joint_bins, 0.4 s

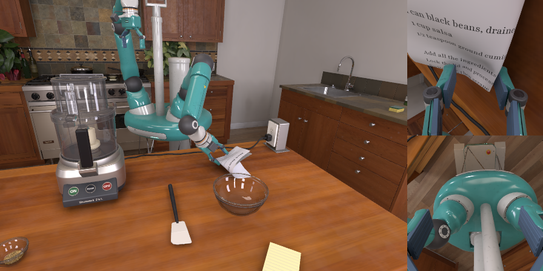R joints -58 24 63 -11 110 55, 301 41 452, 0 0 -100, 0 -100 0, 96. L joints 29 42 90 -54 79 65, 348 519 38, -60 34 -72, 63 -36 -69, 45. Torso joints 587. Camera 1192 840 493, -84 -40 -37, -44 90 3

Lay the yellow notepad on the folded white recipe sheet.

127 128 128 128 128 129 255 111 120 109 142 153 114 119 128
